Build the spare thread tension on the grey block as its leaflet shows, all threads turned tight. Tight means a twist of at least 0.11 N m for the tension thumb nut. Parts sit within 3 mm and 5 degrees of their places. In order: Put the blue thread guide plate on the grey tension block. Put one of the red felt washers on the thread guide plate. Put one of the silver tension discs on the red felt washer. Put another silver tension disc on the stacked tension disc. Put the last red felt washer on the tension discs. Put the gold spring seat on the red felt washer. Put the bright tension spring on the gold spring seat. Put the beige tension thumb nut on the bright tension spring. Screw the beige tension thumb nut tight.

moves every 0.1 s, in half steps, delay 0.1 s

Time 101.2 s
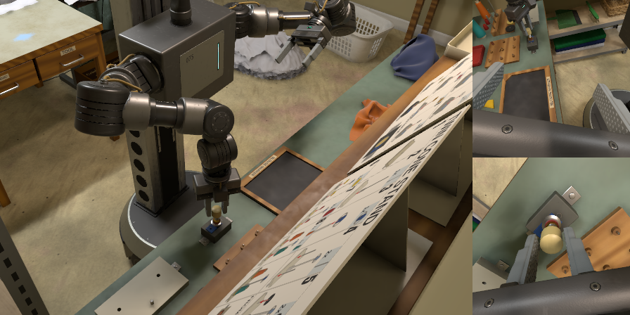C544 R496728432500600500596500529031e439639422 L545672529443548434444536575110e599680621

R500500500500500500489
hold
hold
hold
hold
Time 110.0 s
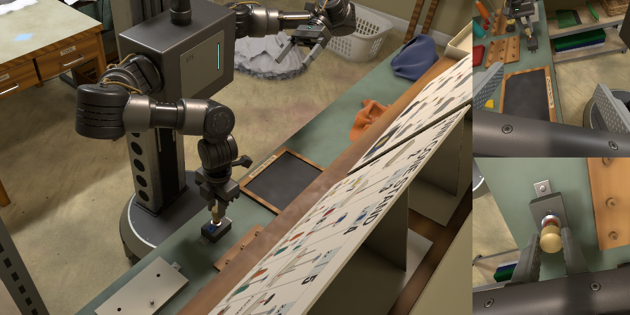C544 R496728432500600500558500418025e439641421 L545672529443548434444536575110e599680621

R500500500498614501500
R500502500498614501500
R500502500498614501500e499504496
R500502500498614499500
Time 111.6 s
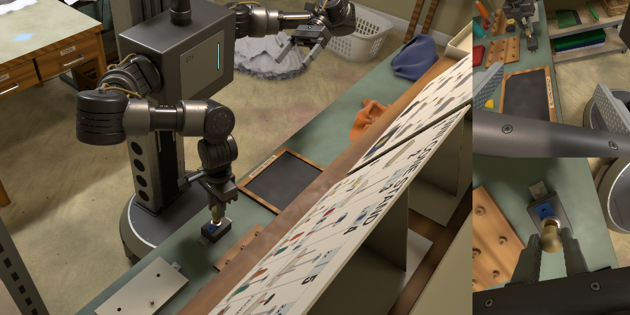C544 R496728432500600500456500590025e439643420 L545672529443548434444536575110e599680621

R500502500498616501500e501506496
R500502500498616501500
R500502500498614501500
R500502500499616498500e499490504
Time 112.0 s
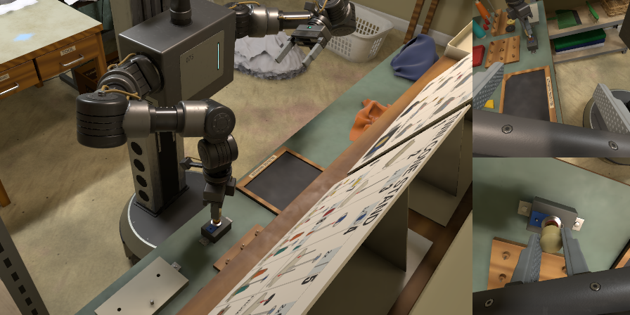C544 R496728432499600500537500593025e439644419 L545672529443548434444536575110e599680621

R500502500499590498500
R500502500500546500500
hold
hold
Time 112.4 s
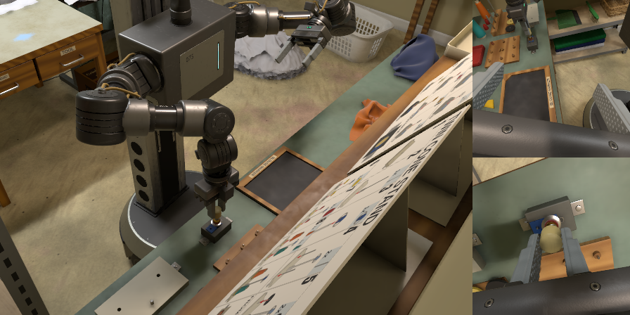C544 R496728432500600500571500571025e439643420 L545672529443548434444536575110e599680621

hold
R500502500500500500510
R500502500500500500506
hold
hold
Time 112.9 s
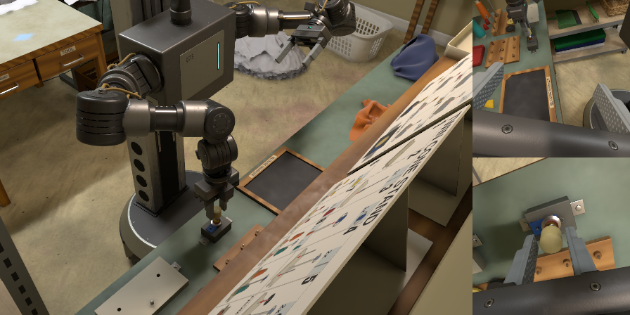C544 R496729432500600500571500570033e439643420 L545672529443548434444536575110e599680621

hold
hold
R500498500500474500500e499490504
R500498500500430500500
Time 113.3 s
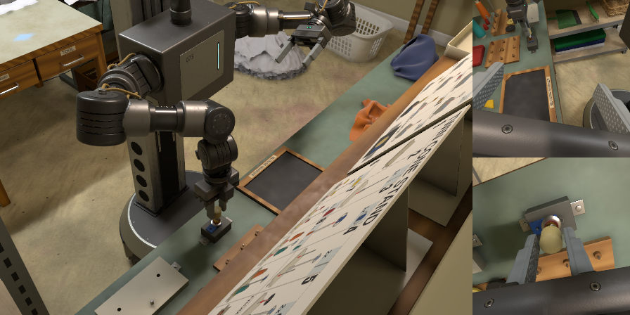C544 R496729432500600500566500575031e439642420 L545672529443548434444536575110e599680621

R499500502500398500500
R499500502500388500500e501492504
R500500500500386500500
R500498500500386500500
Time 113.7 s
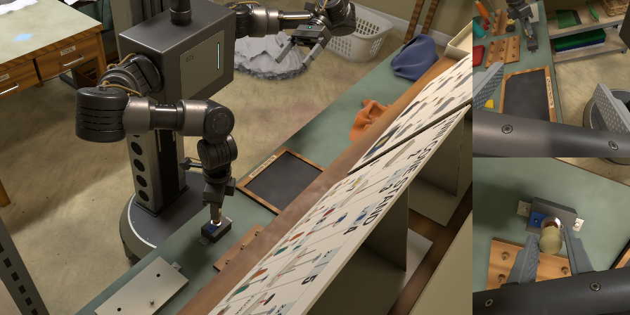C544 R496729432500600500495500600031e439641421 L545672529443548434444536575110e599680621

R500500500500386500500e499492504
R500500500500384500500
R500500500500384500500
R500500500500386500500e503492505
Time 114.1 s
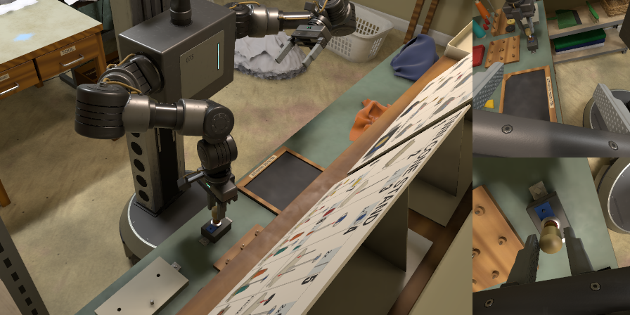C544 R496729433500600500423500563031e439640421 L545672529443548434444536575110e599680621

R500500500500388500500
R500498500500386500500
R500500500500386500500
R500500500500384500500e502490506
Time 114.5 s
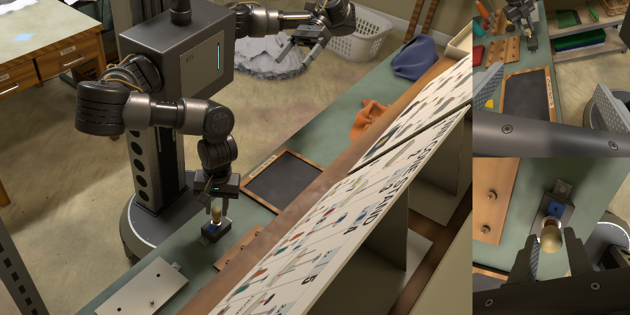C544 R496729433500600500401500486031e439639422 L545672529443548434444536575110e599680621

R500500500500386500500e500500500
R500498500500386500500
R500500500500386500500
R500500500500388500500
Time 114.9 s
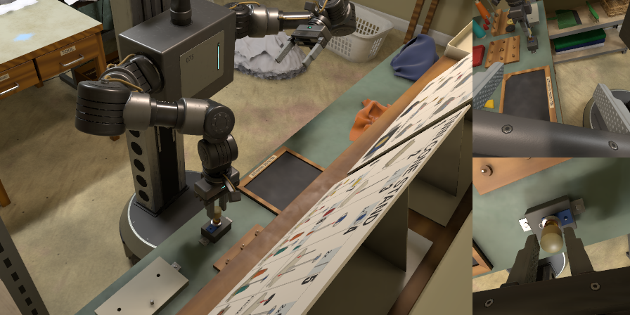C544 R496729432500600500443500418031e439638422 L545672529443548434444536575110e599680621

R500500500500386500500
R500500500500384500500
R498500501500386500500e499492504
R498500501500386500500
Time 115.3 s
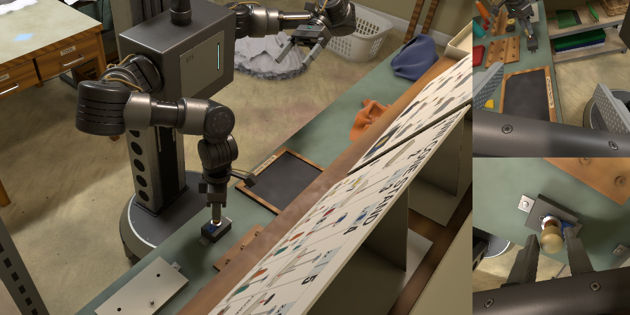C544 R496729432500600500522500402031e439638423 L545672529443548434444536575110e599680621

R500500500500386500500e498510494
R500500500500384500500
R500500500500386500500
R500500500501386502500
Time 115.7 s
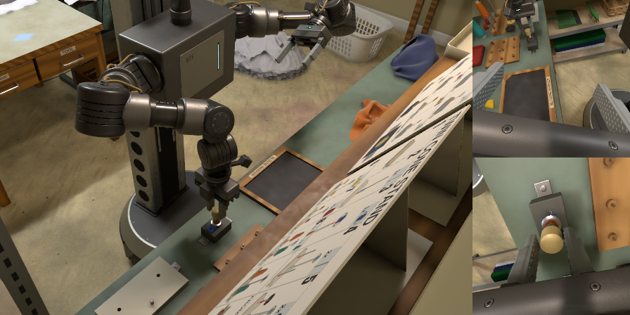C544 R496729432500600500586500450031e439639422 L545672529443548434444536575110e599680621

R500498500501384502500e503490505
R500500500500386500500
R500500500500412500500
R500500500500454500500
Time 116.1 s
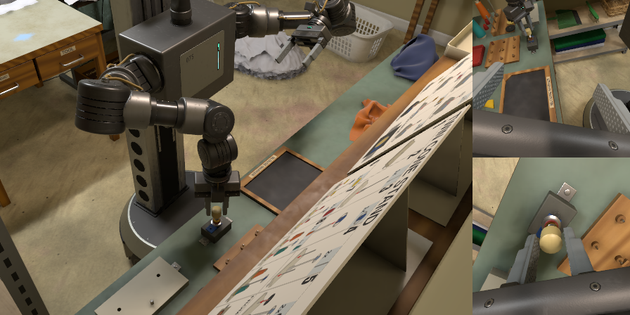C544 R496729432500600500597500524031e439638422 L545672529443548434444536575110e599680621

hold
hold
hold
R498500501500500500489
hold
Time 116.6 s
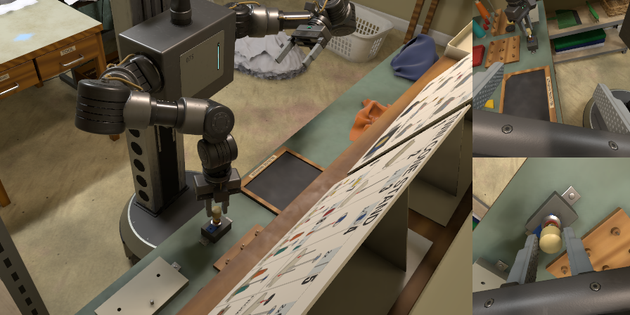C544 R496729432500600500596500530031e439638422 L545672529443548434444536575110e599680621

R500500500
hold
R500500500500526500500
R500500500500570500493e500500500
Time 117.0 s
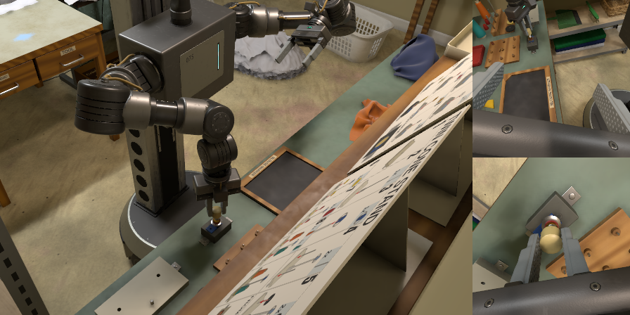C544 R496729432500600500596500528025e439638422 L545672529443548434444536575110e599680621

R500500500500602500504
R500500500500610500500
R500500500500614500500e499506496
R500500500500614500500
